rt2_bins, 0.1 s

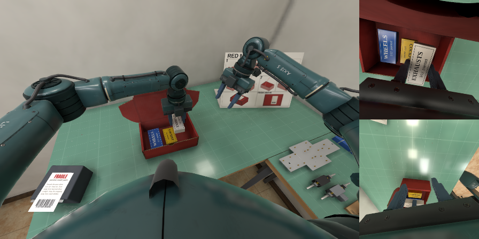R 515 -230 187, -6 25 -97, -85 -52 -8, 60. L 475 -25 119, 0 0 -100, 17 -99 0, 43. Base. Head -5 49. Camera 107 -6 549, 66 -5 -75, -8 -100 0

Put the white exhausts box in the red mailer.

0 128 128 128 128 128 128 117 129 123 128 127 129 131 168 128 128 128 128 128
